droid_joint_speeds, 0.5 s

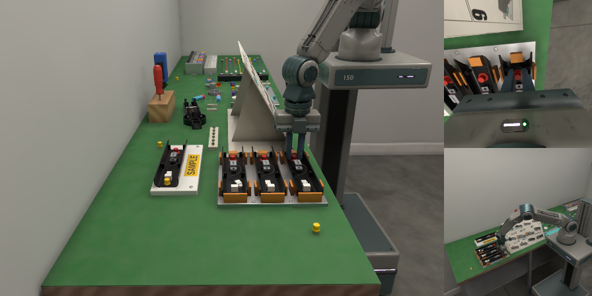R joints 17 61 -25 91 38 37 119, 522 -315 33, 1 0 -100, 2 100 0, 17. Torso joints 612. Base. Camera 1407 -516 446, -91 1 -40, 1 100 -1

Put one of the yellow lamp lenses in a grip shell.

[0.01, -0.08, -0.06, -0.03, -0.05, 0.12, 0.01, 0.84, 0.000, 0.000, 0.000, 0.000]
